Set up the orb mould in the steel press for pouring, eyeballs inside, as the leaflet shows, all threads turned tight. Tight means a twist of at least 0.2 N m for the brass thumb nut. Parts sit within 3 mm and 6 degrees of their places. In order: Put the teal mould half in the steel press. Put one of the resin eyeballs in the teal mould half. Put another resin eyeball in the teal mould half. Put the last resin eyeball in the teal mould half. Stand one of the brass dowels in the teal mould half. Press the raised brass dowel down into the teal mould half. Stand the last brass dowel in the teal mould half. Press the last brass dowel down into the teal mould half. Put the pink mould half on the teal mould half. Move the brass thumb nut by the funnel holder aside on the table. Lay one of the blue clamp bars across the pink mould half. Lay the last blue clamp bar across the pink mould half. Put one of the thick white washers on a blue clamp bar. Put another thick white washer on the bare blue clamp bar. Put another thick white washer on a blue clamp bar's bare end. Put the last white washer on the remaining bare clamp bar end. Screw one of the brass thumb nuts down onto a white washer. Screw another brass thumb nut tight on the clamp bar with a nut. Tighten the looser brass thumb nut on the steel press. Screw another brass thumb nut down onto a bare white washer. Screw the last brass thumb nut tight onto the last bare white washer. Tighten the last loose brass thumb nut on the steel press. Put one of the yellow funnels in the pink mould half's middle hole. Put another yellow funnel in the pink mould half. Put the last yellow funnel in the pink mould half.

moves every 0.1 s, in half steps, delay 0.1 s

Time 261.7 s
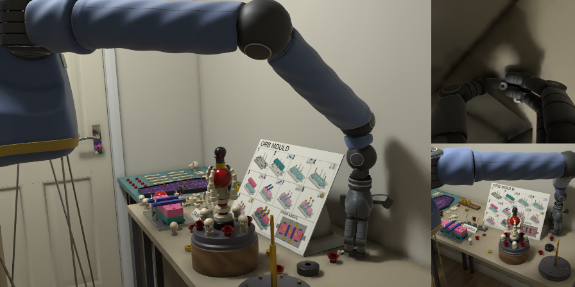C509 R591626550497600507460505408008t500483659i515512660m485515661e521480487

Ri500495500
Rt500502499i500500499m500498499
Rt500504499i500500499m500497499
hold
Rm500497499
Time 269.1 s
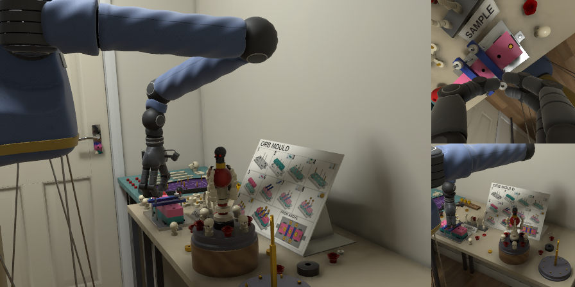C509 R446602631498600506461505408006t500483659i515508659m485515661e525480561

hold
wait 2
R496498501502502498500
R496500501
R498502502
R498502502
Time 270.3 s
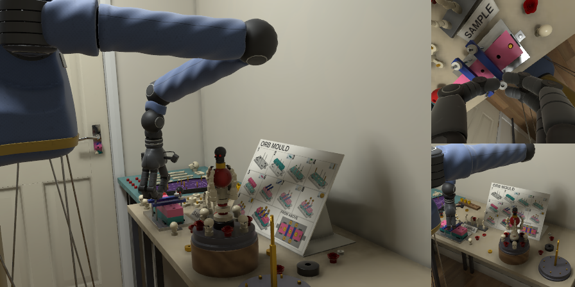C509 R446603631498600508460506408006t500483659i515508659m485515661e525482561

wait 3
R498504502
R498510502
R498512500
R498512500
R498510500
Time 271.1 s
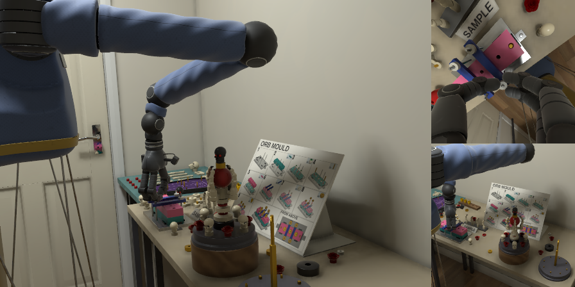C509 R446605631498600508460506408006t500483659i515508659m485515661e525483561

R498508502
hold
hold
hold
Rt500501499m500497498
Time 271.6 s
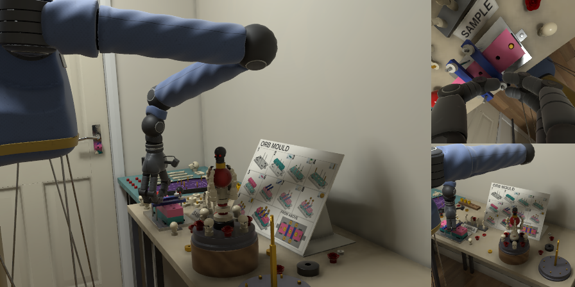C509 R446607631498600508460506408006t500483659i515508659m485515661e525485561

Rt500500501m500499500
Rt500498500i500502500m500502500
Rt500497500i500503500m500503500
Rt500495500i500505500m500505500
Rt500492500i500513501m500508500
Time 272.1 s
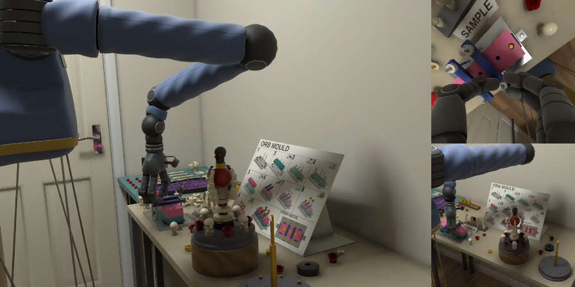C509 R446607631498600508460506408011t500481659i515510659m485517661e525485561

R496498499t500495500m500506500
Rt500497499m500503499
Rt500500499
hold
Ri500501500
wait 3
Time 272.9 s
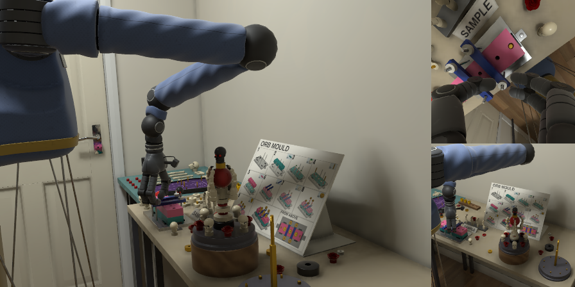C509 R446607631498600508460506408024t500476658i515522660m485522660e525485561

R498486502
R498472502t500496500i500504500m500504500
R500464498498502500500t500488501i500513501m500513501
R507464493498504500500t500485508i500521514m500521514e509466483
R525466480500510500500t500478517i500525517m500525517e511464455
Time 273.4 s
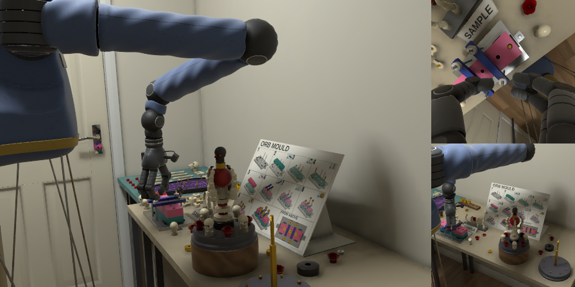C509 R447602630499600507460506409037t500469659i515529661m485529661e525482561

R547470461500516500500t500475516i500520513m500521513
R567474446498522500500i500515506m500515506
R580476437498524500500t500490503i500509502m500509502
R586480438498526500500
R590482441498528500500t500498500e503470373
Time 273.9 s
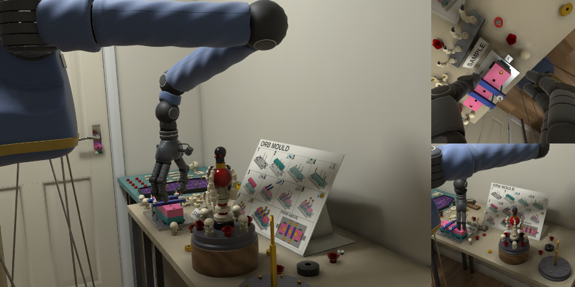C509 R465595616500600507442506419093t500442677i515557678m485557678e529472533

R590482443498528500500t500499500e496468380
R588482441498528500500
R589480437498528500500
R587480434498528500500
R583478434498526500500e476480395
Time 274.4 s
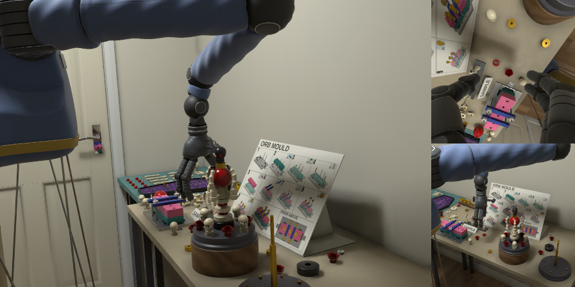C509 R487591601501600506425504434095t500441677i515558678m485558678e527466508

R583478434496526499500e474478403
R583478434496528499500e472480407
R583478434498528500500e468484408
R583478432498528498500e467484414
R584478430498528498500e466488420
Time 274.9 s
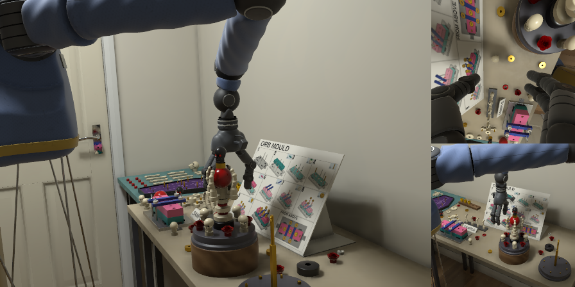C509 R510585582501600504411503455095t500441677i515558678m485558678e520460482

R583480432498526500500e468492432
R583486432498526500500e469498439
R585486434498528500500e472500447
R585488432498528500500e474500456
R587492432498528500500e477500462
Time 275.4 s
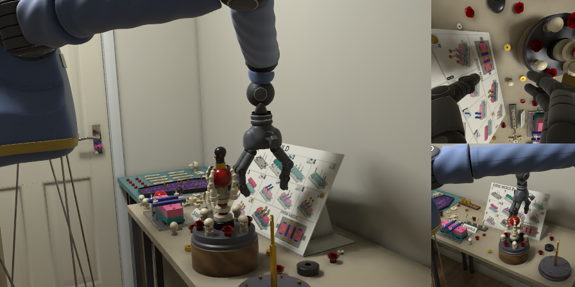C509 R533581564501600503402502479095t500441677i515558678m485558678e512458464

R589498435498528500500e484502473
R589504437498528500500
R590510439498528498500
R586522442498528498500
R589530447498528498500
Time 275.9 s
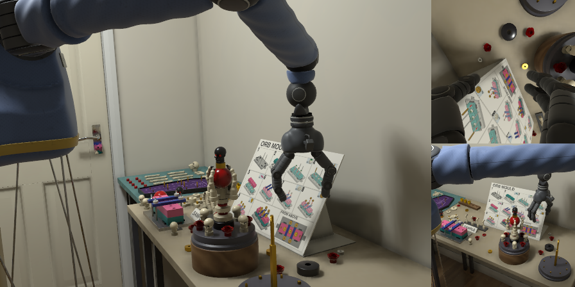C509 R558583546501600502400501505095t500441677i515558678m485558678e507459457

R588540455498528500500e515520523
R585552462498528500500
R579562472498526498500
R574570479498526498500
R564570490498524498500
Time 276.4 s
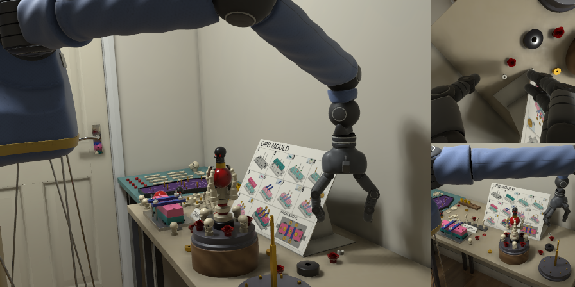C509 R581597535500600501405499530095t500441677i515558678m485558678e511465463

R552566502498522498500
R530558519498518498500
R511548532498514498500e519534547
R499532532500510498500e513522534
R495516521
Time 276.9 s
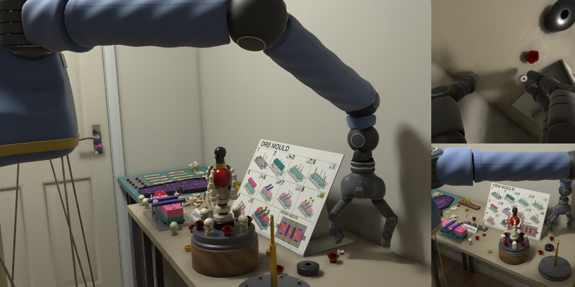C509 R591613538499600500411499546095t500441677i515558678m485558678e517475475

R492506511500502498500
R495500505
hold
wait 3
R496496501
hold
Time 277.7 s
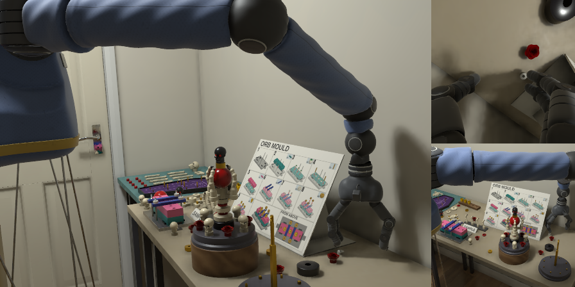C509 R591615540500600500412500547095t500441677i515558678m485558678e518477477

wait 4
R498494502
hold
hold
hold
R493502503
R491508507
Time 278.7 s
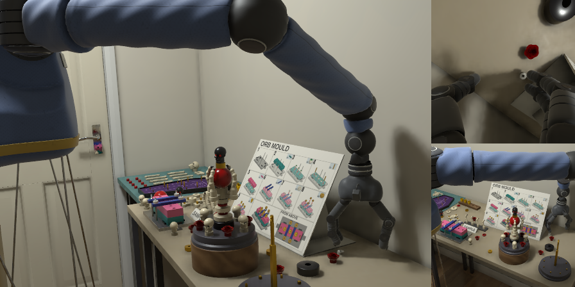C509 R591615540500600500412500547095t500441677i515558678m485558678e518477477

R489512508
R487514506
R489516504
R493516503
R498512502
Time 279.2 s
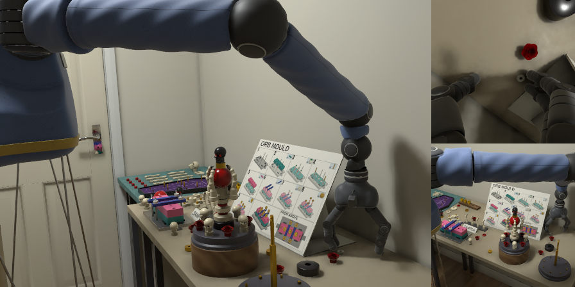C509 R588619542500600500412500547095t500441677i515558678m485558678e518479478

R498506502t500501500i500499500m500499500
R498500500
R500498498t500504500i500496500m500496500
R505498497t500508500i500493500m500493500
R507496495t500502500i500497500m500496500
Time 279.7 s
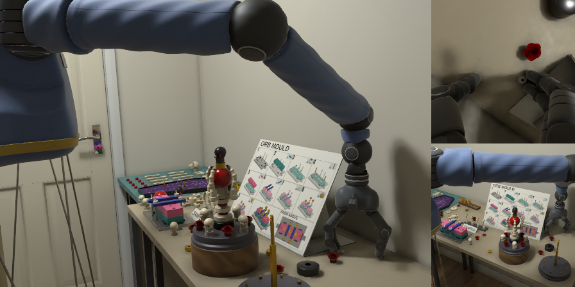C509 R589621541500600500412500547088t500444677i515555678m485555678e518480478

R511496494t500503500i500497500m500497500
R513496494t500508499i500493500m500492500
R511496494t500503500i500496500m500497500
R511496494t500507500i500494500m500494500
R511496494t500517498i500485499m500485499
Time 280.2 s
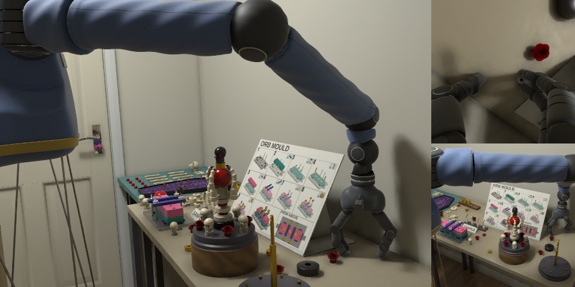C509 R592621539500600500412500547075t500451676i515549678m485548678e518481479

R511496494t500504500i500497500m500495500
R511496494t500512498i500490499m500489496
R511496494t500496500i500503500m500503500
R509496495t500508498i500493499m500495499
R505498497t500495495i500503495m500505497
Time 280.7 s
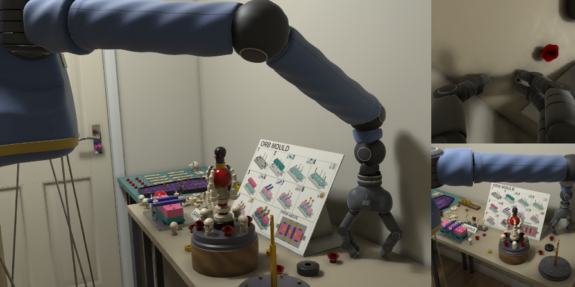C509 R596621537500600500412500547056t500461675i515540677m485538676e519481481

R502498498t500507498i500495499m500495498
R500496498t500511497i500492498m500492497
R498488500t500522493i500483496m500483494
R496482501t500493494i500504493m500503493
R493476505t500487494m500508493
